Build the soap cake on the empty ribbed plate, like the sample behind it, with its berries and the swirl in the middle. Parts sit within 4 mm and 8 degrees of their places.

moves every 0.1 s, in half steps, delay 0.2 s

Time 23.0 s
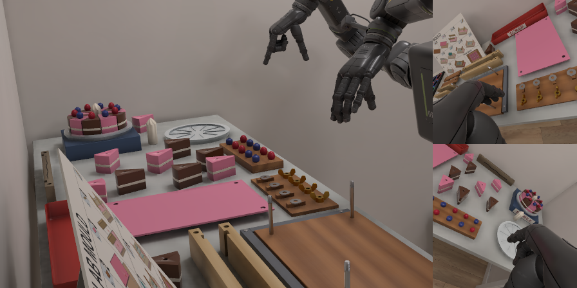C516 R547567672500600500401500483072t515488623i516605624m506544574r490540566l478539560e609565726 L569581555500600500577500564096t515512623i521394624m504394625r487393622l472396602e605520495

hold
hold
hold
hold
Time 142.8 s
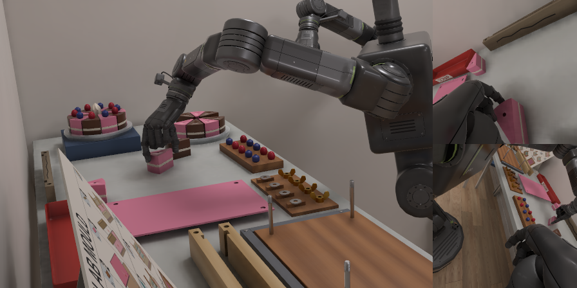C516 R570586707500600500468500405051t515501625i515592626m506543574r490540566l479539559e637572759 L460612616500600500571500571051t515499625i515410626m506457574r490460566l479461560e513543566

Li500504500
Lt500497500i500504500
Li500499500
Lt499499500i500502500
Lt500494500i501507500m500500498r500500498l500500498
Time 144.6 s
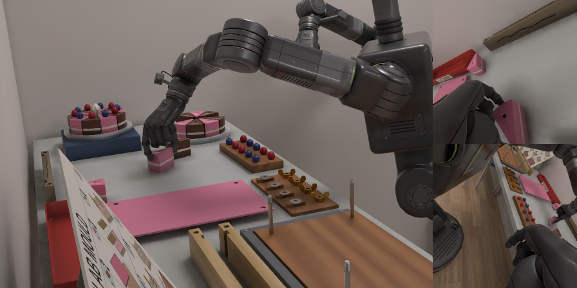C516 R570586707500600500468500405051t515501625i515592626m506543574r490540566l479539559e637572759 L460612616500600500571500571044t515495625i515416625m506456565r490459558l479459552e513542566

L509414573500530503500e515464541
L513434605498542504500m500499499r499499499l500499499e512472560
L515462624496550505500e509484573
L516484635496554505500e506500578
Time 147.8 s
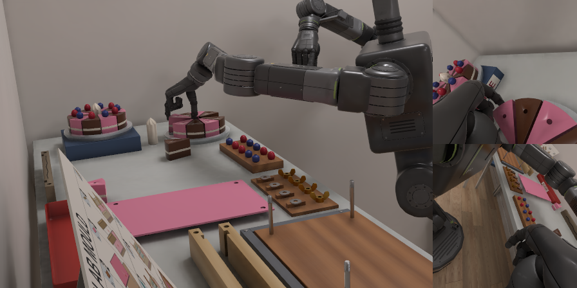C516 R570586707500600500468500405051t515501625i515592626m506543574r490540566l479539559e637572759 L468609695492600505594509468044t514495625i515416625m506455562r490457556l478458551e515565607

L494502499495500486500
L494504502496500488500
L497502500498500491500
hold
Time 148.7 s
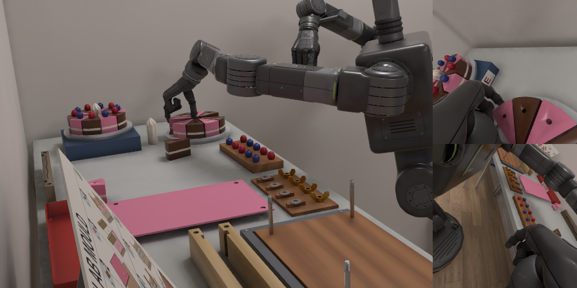C516 R570586707500600500468500405051t515501625i515592626m506543574r490540566l479539559e637572759 L468610696502600501595499468044t515495625i515416625m506455562r490457556l478458551e517566611

Lt500501500i500499500
Lt500501500i500499500
Lt500502500i500498500
Lt500502500i500497500
Lt500505500i500493500m500501502r500501502l500501501
Li500493500m500501505r500503503
Lt500502500m500501506r500502506l501502505
Lt500499500m500500506r500501504l501501503
Lm500500506r500500503l501501506
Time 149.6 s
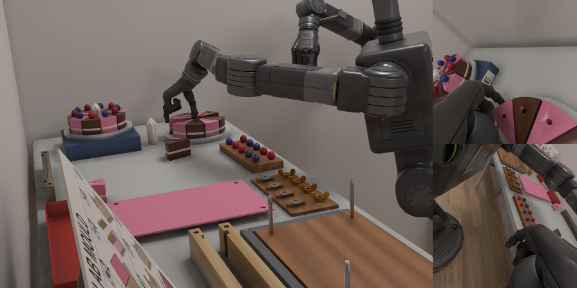C516 R570586707500600500468500405051t515501625i515592626m506543574r490540566l479539559e637572759 L468610696502600501595499468054t515501625i514408625m506456564r490459557l478459551e517566611

Lm500501505r500500502
Lr500500502l500501504
Lm500500502r500500502l500500502
L500494497r500500502
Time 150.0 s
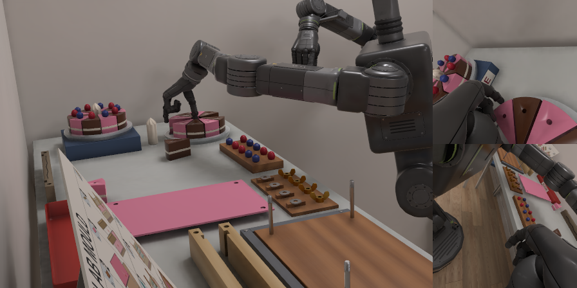C516 R570586707500600500468500405051t515501625i515592626m506543574r490540566l479539559e637572759 L468610696502600501595499468054t515500625i514407625m506456572r490460562l479460557e517566611

L500484493r500500502l501500501
L498470487500498500500r500500502
L489444458500494500500
L478426427500490500500t500503500i500497500
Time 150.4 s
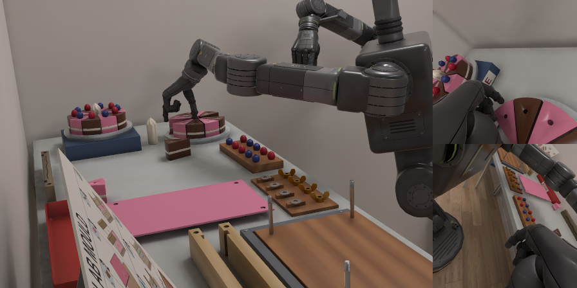C516 R570586707500600500468500405051t515501625i515592626m506543574r490540566l479539559e637572759 L467609695502600501595499468054t515500625i514407625m506456574r490460565l479461559e517566611

L466432391500486500500t500504500i500496500e470460410
L460458368500482500500
L454482357500482500500
L454494357500480500500
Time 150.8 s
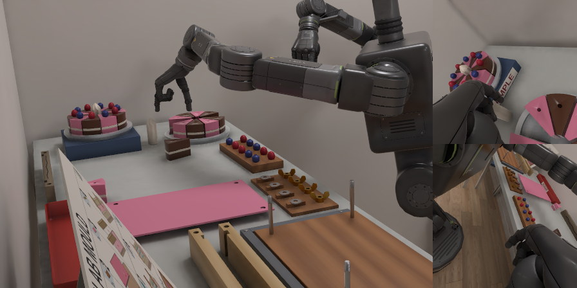C516 R570586707500600500468500405051t515501625i515592626m506543574r490540566l479539559e637572759 L463597681501600501597499475058t515503625i514403625m506456574r490460566l479461560e513560601

L454498357500480500500e485500392
L456498356497480500500e495498392
L454496355497482500500e499500398
L456498356499482498500e504506405
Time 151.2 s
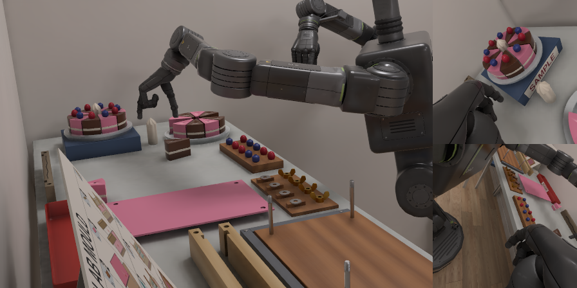C516 R570586707500600500468500405051t515501625i515592626m506543574r490540566l479539559e637572759 L454596653501600501599500488060t515504625i514403625m506456574r490460566l479461560e508559579

L454498357500480500500e509508408
L454502357500480500500e514508412
L454508357498480501500e516512421
L454510357498480501500e518512427
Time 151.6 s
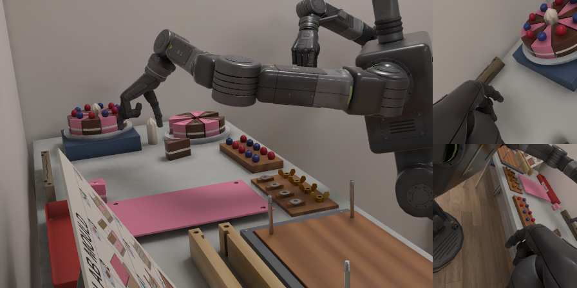C516 R570586707500600500468500405051t515501625i515592626m506543574r490540566l479539559e637572759 L445596626501600501600499500060t515504625i514403625m506456574r490460566l479461560e509559559

L454514357498480501500e522516429
L456518356500482500500e519514439
L454518357500480500500
L454516357500480500500
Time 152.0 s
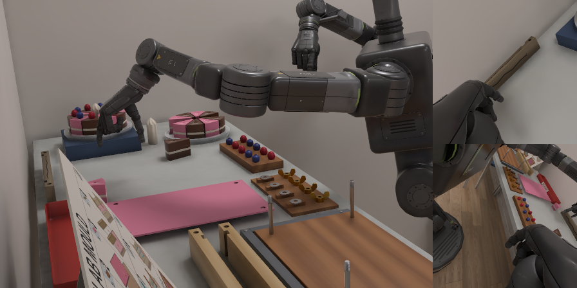C516 R570586707500600500468500405051t515501625i515592626m506543574r490540566l479539559e637572759 L436599599500600501599500513060t515504625i514403625m506456574r490460566l479461560e512562544

L458514367498482501500
L463510380498484501500
L474506415498488501500
L486502451
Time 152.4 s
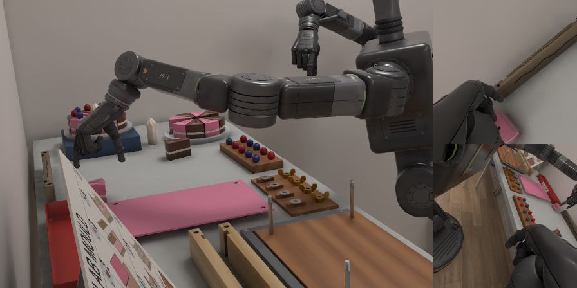C516 R570586706500600500468500405051t515501625i515592626m506543574r490540566l479539559e637571759 L427602572500600500597500525060t515504625i514403625m506456574r490460566l479461560e516565535

L496498481
hold
L502498499500498500500
L501498502
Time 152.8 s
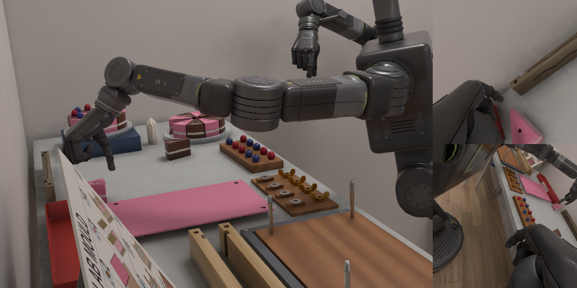C516 R570586706500600500468500405051t515501625i515592626m506543574r490540566l479539559e637571759 L424603563500600500596500529060t515504625i514403625m506456574r490460566l479461560e517566533

hold
hold
hold
hold
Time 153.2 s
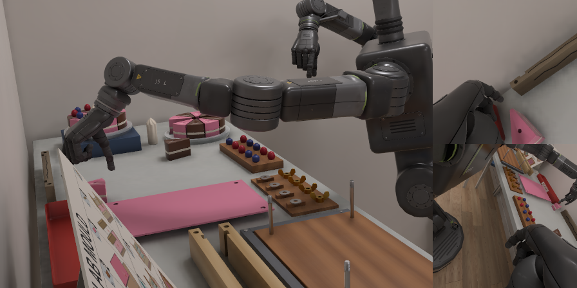C516 R570586706500600500468500405051t515501625i515592626m506543574r490540566l479539559e637571759 L424603563500600500595500530060t515504625i514403625m506456574r490460566l479461560e517566533

L503496500e502494499
Le502494499
L503496500
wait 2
L502510499
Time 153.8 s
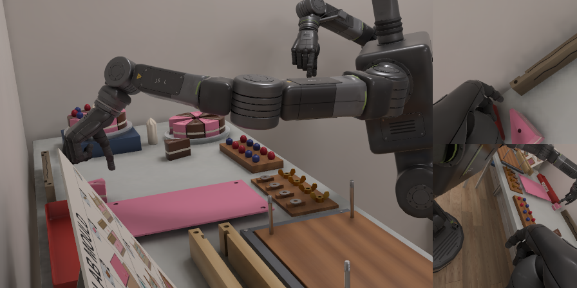C516 R570586706500600500468500405051t515501625i515592626m506543574r490540566l479539559e637572759 L424603563500600500595500530060t515504625i514403625m506456574r490460566l479461560e517565533

L502524499t500498500i500503500
L502536499
L502538499t501493501i501507501m500500498r500500499l500500498
L502534499t500499500i501500500m500501500r500500501l500500499
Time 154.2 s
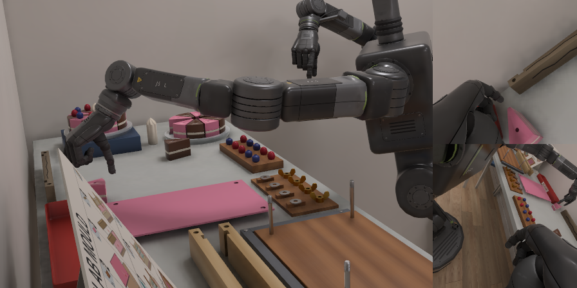C516 R570586706500600500468500405051t515501625i515592626m506543574r490540566l479539559e637572759 L425606563500600500595500530058t515503625i514404625m506456574r490460566l479461560e517566533

L502524499t500497500i500504500r500499500
Lt500502499i500498499m500500501r500500501l500500501
Lt500499500i500502500
L502498499t500501500i500497500
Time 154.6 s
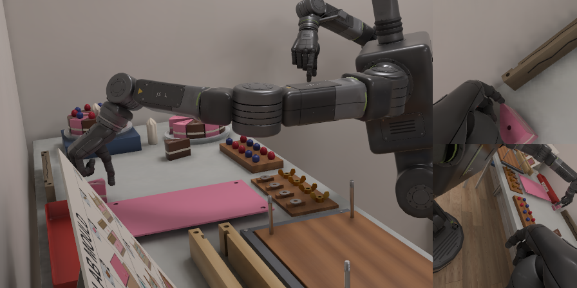C516 R570586706500600500468500405051t515501625i515592626m506543574r490540566l479539559e637572759 L424612563500600500595500530052t515499625i515408626m506457574r490460566l479461559e517569532

Lt500496500i500506500
Li500505500
Li500504500
Lt500496500i500505500
Lt500496500i500505500
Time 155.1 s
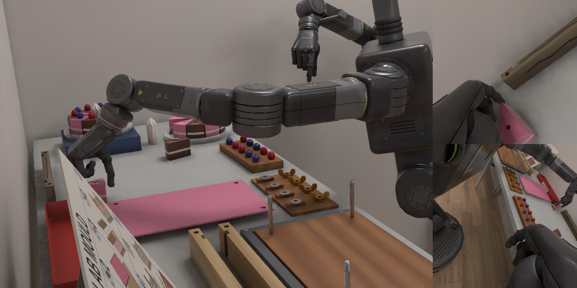C516 R570586706500600500468500405051t515501625i515592626m506543574r490540566l479539559e637572759 L424612563500600500595500530048t515497625i515412625m506456574r490460566l478461560e517569532

hold
Lt500498500i500502500r500500499
Lt500493500i501507500m500500498r500499498l500500499
Lt500489500i501511500m500500497r500500497l501500497
Lt500489500m500500497r500500497
Lt500488500i500512500m500500497r500500497
Lm500500497r500500497l501499497
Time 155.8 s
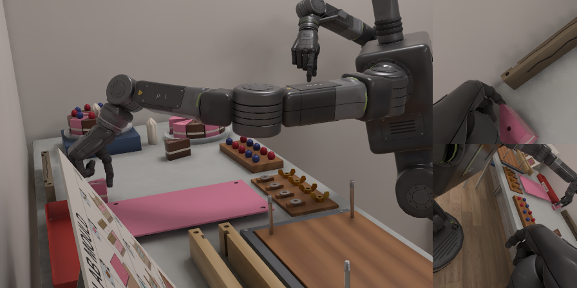C516 R570586706500600500468500405051t515501625i515592626m506543574r490540566l479539559e637572759 L424613563500600500595500530043t515494625i515415625m506456572r490460564l479461558e517569532

Lm500500497r500500497
Lt501487500m500500497r500500497
Lm500500497r500499497l500500498
L503496500
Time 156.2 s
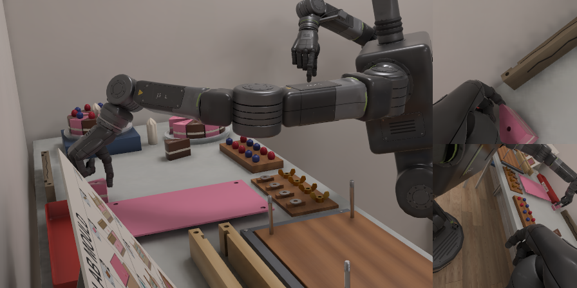C516 R570586706500600500468500405051t515501625i515592626m506543574r490540566l479539559e637572759 L424612563500600500595500530043t515494625i515416626m506456568r490460561l479460555e517569532

L503486500i501512499m500500497r500499497l500500498
L503472500
L506444508
L514422522m500499498r499499499l500499499e497462512
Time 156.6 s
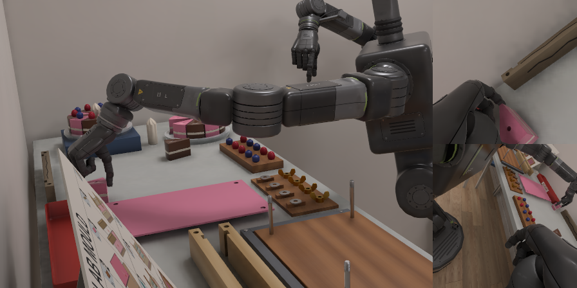C516 R570586706500600500468500405051t515501625i515592626m506543574r490540566l479539559e637572759 L425611563500600500595500530043t515494625i515415626m506456565r490459558l479460552e517569532

L529410553
L545418584502500499500
L558448609500500497500r500498499l500499499
L564474620
